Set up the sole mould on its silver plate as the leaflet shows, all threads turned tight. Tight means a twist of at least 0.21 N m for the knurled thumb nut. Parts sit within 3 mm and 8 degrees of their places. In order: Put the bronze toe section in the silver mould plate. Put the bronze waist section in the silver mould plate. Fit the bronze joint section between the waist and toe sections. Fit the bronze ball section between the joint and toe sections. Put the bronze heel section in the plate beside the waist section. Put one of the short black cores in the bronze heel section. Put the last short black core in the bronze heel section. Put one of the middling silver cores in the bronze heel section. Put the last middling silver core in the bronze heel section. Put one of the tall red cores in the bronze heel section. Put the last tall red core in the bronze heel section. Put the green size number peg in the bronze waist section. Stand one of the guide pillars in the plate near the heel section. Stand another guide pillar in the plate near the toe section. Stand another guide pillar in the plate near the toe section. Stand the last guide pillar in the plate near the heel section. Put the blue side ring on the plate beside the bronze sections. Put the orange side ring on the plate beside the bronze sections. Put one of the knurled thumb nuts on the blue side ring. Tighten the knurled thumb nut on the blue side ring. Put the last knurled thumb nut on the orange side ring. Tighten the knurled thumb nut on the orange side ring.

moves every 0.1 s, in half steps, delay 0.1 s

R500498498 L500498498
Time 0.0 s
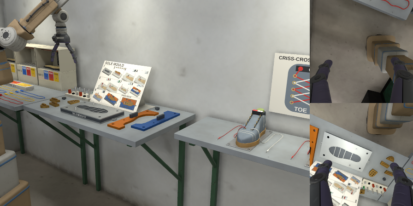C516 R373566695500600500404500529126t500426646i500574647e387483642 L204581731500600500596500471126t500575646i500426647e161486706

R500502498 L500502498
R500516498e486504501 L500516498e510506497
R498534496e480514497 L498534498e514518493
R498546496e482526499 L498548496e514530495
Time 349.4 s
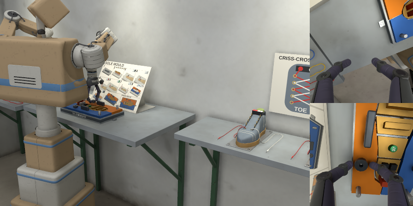C516 R405633729500600500452500412035t500473646i500525647e435536689 L339609742500600499549499413045t500531646i500469646e291513732

R502498498500400500500e496500500
R502498496500436500500
R502498496502476500500
hold
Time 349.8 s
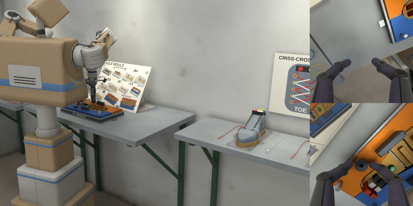C516 R405633729500600500507500400035t500473646i500525647e435536689 L339609742500600499549499413045t500531646i500469646e291513732

R500496498500500500500
hold
R502498496
hold
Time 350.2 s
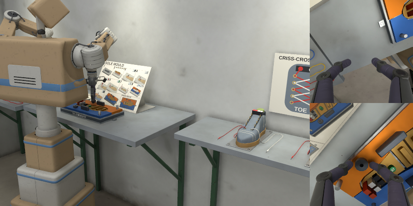C516 R405633729500600500508500400035t500473646i500525647e434536689 L339609742500600499549499413045t500531646i500469646e291513732

hold
Rt500506500i500495500
hold
Rt500506500i500495500
Rt500506500i500495500
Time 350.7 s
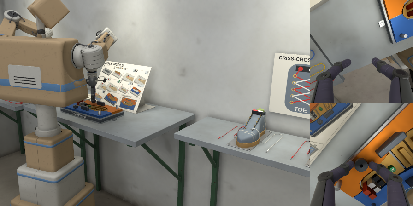C516 R405633729500600500507500400028t500478646i500523647e435536689 L339609742500600499549499413045t500531646i500469646e291513732

Rt500501500i500494500
Rt500508497i500488496
Rt500516493i500477490
Rt500523489i500469484
R500498498500508500500
R500496498500546500500t500523490i500469485
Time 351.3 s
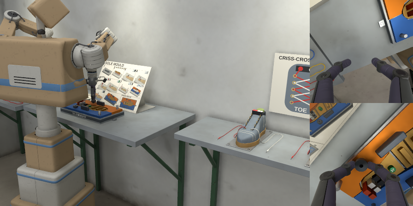C516 R405633729500600500507500400022t500481646i500519646e434536689 L339609742500600499549499413045t500531646i500469646e291513732

R500496496502588500500
R500496496502610500500
R502496496500616502500
R500496496500618502500
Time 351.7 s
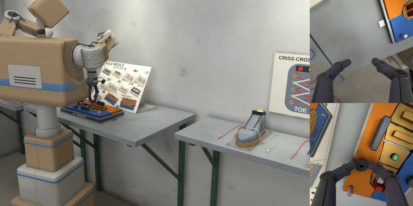C516 R405633729500600500447500415022t500481646i500519646e437541690 L339609742500600499549499413045t500531646i500469646e291513732

R500496496500616500500
R500496496500614500500e498510502
R500496496500616500500e494498500
R500496498500616500500e492498501
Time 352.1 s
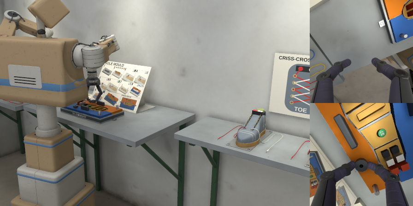C516 R405633729500600500402500482022t500481646i500519646e438543690 L339608742500600499549499413045t500531646i500469646e291513732

R500496498500616500500e492502501
R500496496500618500500e498502502
R502496496500616500500e500504502
R502496498500618500500e500502502
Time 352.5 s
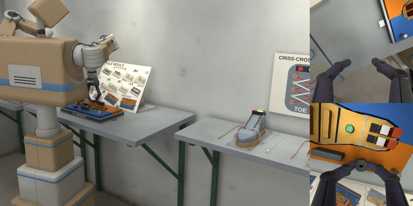C516 R405633729501600500415500552022t500481646i500519646e437544690 L339609742500600500549499413045t500531646i500469646e291513732

R500496498500616500500e498498502
R500496496500616500500
R500496498500608500500
R502496498500568500500
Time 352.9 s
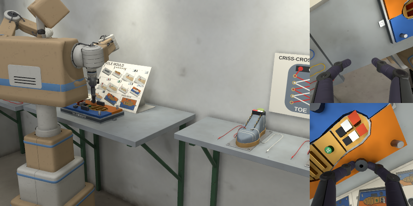C516 R405633729500600500483500598022t500481646i500519646e437544691 L339609742500600500549499413045t500531646i500469646e291513732

hold
hold
R502496496500500500500
hold
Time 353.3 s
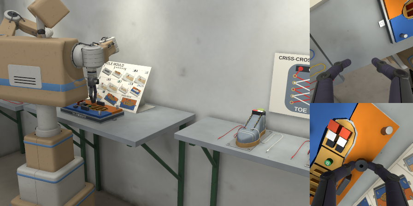C516 R405633729500600499513501599024t500480646i500520647e438547691 L339609742500600499549499413045t500531646i500469646e291513732

hold
Rt500517493i500476489
Rt500506498i500491497
Rt500499500i500501500
Rt500497500i500503500
Rt500495500i500505500
Rt500494500i500506500
Rt500496500i500504500
Rt500499500
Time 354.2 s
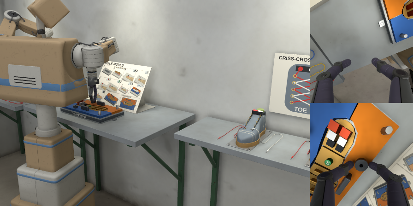C516 R405633729500600499513501599034t500474646i500525647e438546691 L339609742500600499549499413045t500531646i500469646e291513732

R500498496502494500500e498494500
R500498496502458500500e494486498
R502498498500418500500
R502498498500396500500
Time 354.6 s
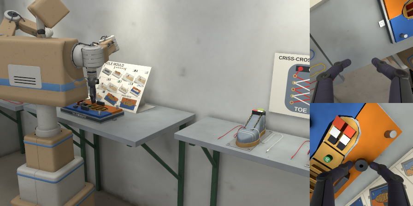C516 R405633729501600500492500600035t500474646i500526647e438545691 L339609742500600499549499413045t500531646i500469646e291513732

R502496496500394502500
R500496496500392500500
R502496496500392500500e486472497
R500498496500394500500
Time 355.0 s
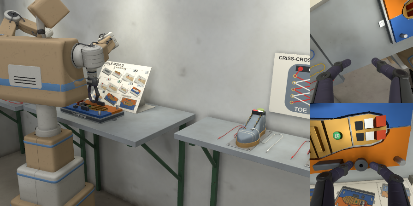C516 R405633729500600500419500558035t500474646i500526647e436539690 L339609742500600499549499413045t500531646i500469646e291513732

R502498496500392500500
R502498496500390500500e492494501
R502496496500392500500e498504502
R500498498500394500500
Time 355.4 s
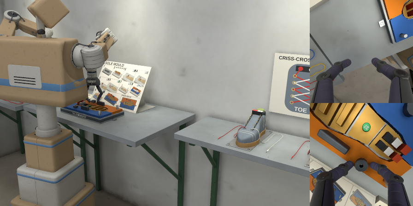C516 R405633729501600500400501494035t500474646i500526647e435536690 L339609742500600499549499413045t500531646i500469646e291513732

R502498498500392500500e498502500
R502496496500392500500e500504500
R502496496500392500500e504504500
R500496498500392500500e500502500
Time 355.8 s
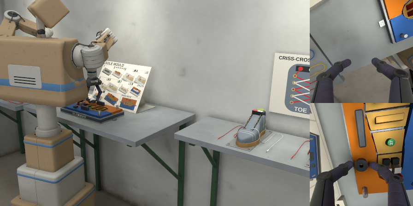C516 R405633729500600500433500426035t500474646i500526647e435536690 L339609742500600499549499413045t500531646i500469646e291513732

R500498498500398500500
R502498496500434500500
R502498496
hold
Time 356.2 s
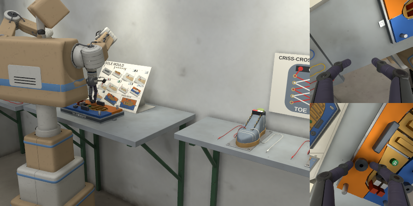C516 R405633729500600500485500401035t500474646i500526647e434535689 L339609742500600499549499413045t500531646i500469646e291513732

hold
Rt500505500i500495500
hold
Rt500505500i500495500
Rt500505500i500495500
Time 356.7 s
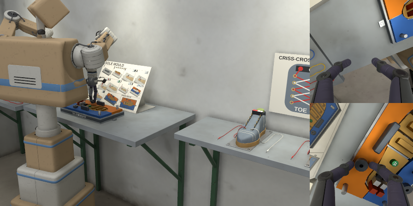C516 R405633729500600500485500401029t500478646i500523647e434535689 L339609742500600499549499413045t500531646i500469646e291513732

Rt500501500i500495500
Rt500504498i500494498
Rt500512495i500482493
Rt500520491i500472486
R502496498500506500500t500522491i500469485
R500496498500540500500t500522491
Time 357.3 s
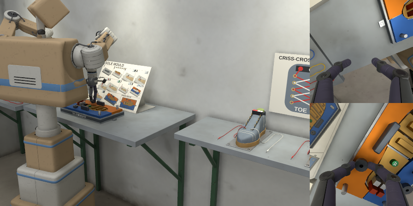C516 R405634729500600500485500401022t500480645i500519646e434535689 L339609742500600499549499413045t500531646i500469646e291513732

R500496496500578500500
R502496496502596500500t500521491
R500496496500600500500
R500496496500600500500
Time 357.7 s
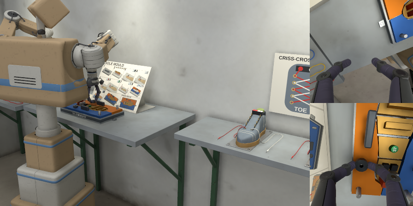C516 R405634729500600500436500423022t500481645i500519646e436539690 L339609742500600499549499413045t500531646i500469646e291513732

R500496496500602500500
R500496496500600500500
R500496496500600500500e498510502
R500496496500602500500e498502502
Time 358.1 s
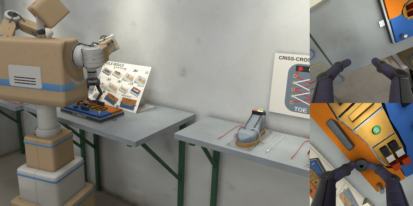C516 R405634729500600500400500495022t500481645i500519646e437544690 L339609742500600499549499413045t500531646i500469646e290513732

R500496496500602500500e498500502
R500496496500600500500e498502502
R500496498500602500500e498498502
R500496498500600500500e498498502
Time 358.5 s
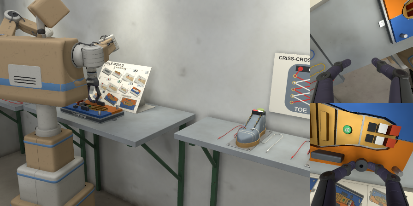C516 R405634729500600500423501563022t500481645i500519646e437544690 L339609742500600499549499413045t500531646i500469646e291513732

R500496496502600500500e500498500
R500496498502602500500
R500496498500594500500
R500496498500564502500e500508500
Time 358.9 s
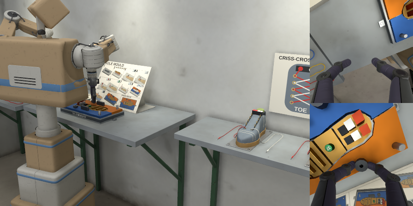C516 R405634729501600500475500597022t500481646i500519646e437544690 L339609742500600500549499413045t500531646i500469646e290513732

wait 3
Rt500516494i500477490
Rt500506498i500492497
Rt500499500i500501500
Rt500497500i500503500
Rt500496500i500505500
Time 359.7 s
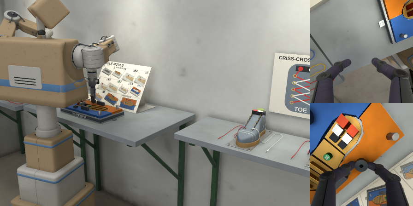C516 R405634729500600500494500600024t500479646i500520646e438545690 L339609742500600499549499413045t500531646i500469646e290514732

hold
Rt500498500
R504498496
R504498496500494500500t500499500i500501500
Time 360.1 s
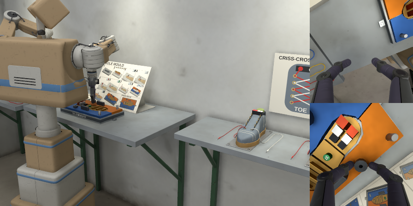C516 R405633729500600500493500600032t500475646i500524646e438545690 L339609742500600499549499413045t500531646i500469646e290514732

R502498496500458500500t500499500
R500496496500418500500
R500496496500394500500
R502498496500392500500
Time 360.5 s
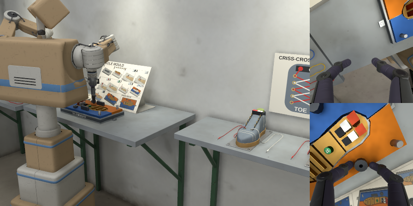C516 R405633729500600500465500594034t500474646i500525646e437543690 L339609742500600499549499413045t500531646i500469646e290514732

R502498496500392500500
R502498496500392500500e486476499
R502496496502394500500
R502496498502392500500
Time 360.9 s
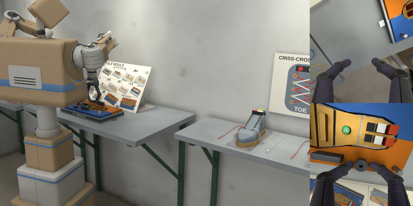C516 R405634729500600499409500542034t500474646i500525646e436539690 L339609742500600499549499413045t500531646i500469646e291513732

R502498496500392500500e496500500
R502496498500392500500
R502498496500392500500e500502500
R500498496500394500500e498502500
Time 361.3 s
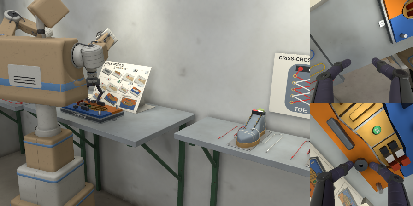C516 R405633729500600500406500465034t500474646i500525646e435536690 L339609742500600499549499413045t500531646i500469646e291513732

R500498496500394500500e500502500
R502496498500392500500e498500500
R502498496500392500500e500502500
R502498496500398500500e498502500
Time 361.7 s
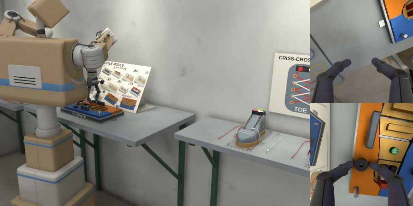C516 R405633729500600500466500406034t500474646i500525646e435536689 L339609742500600499549499413045t500531646i500469646e291513732

R502498496500436500500
R500496498500476500500
hold
hold
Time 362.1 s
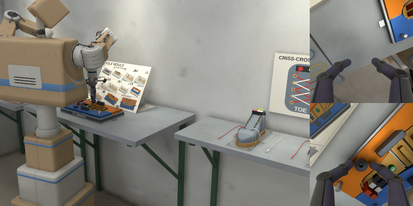C516 R405633729500600500504500400034t500474646i500525646e434536689 L339609742500600499549499413045t500531646i500469646e291513732

R502498496t500505500i500496500
hold
Rt500505500i500496500
Rt500505500i500496500
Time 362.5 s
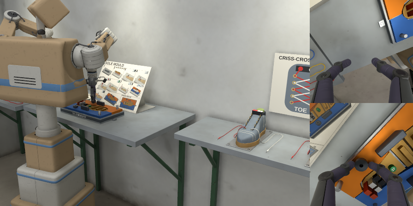C516 R405633729500600500504500400026t500479646i500521647e434536689 L339609742500600499549499413045t500531646i500469646e291513732

Rt500499500i500496500
Rt500501500i500499500
Rt500509497i500488496
Rt500518493i500477490
R502498498500508500500t500523490i500470485
R502498496502546500500
R502496496502588500500i500470486
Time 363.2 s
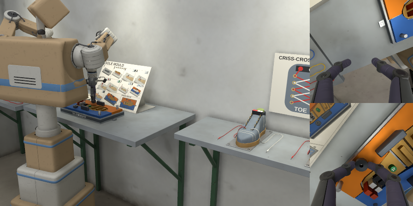C516 R405634729500600500502500400022t500481646i500519646e434536689 L339609742500600499549499413045t500531646i500469646e291513732

R502496496500612500500
R500498496500614500500
R500496496500616500500
R500496496500614500500
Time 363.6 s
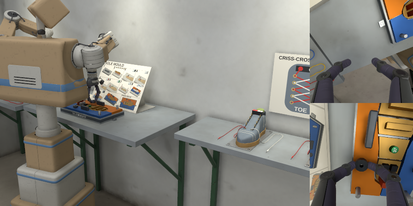C516 R405634729500600500436501423022t500481646i500519646e437541690 L339609742500600499549499413045t500531646i500469646e291513732

R500498496500616500500e500516504
R500498496500616500500e496502502
R500496496500614500500e496500502
R500496496500616500500e498500502
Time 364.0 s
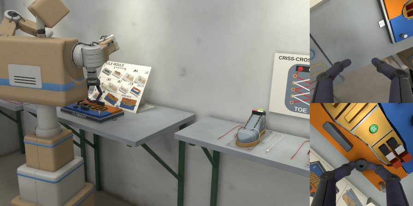C516 R405634729501600500400501505022t500481646i500519646e437544691 L339609742500600499549499413045t500531646i500469646e291513732

R500496496500616502500e500498500
R500496496500618500500e498500502
R500496496500616500500e494500500
R500496498500610500500e498500502
